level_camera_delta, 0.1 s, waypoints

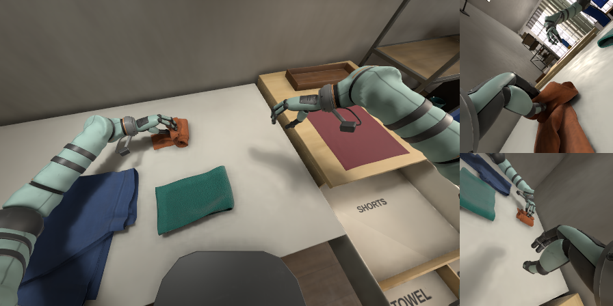R 156 341 324, -25 96 8, -91 -26 31, 30, tips 12 18 104, 18 61 105, 3 61 105. L -212 431 377, 59 77 25, -70 64 -31, 7, tips 12 -29 104, 18 -48 106, 3 -50 107. Base. Head 0 42. Camera 1233, 0 84 54, 100 0 0

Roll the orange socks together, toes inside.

R501500500500500499499t500500500i500500500m500501499 L502499501500501501544t501525500i500476499m500480498 B500500500 E500499
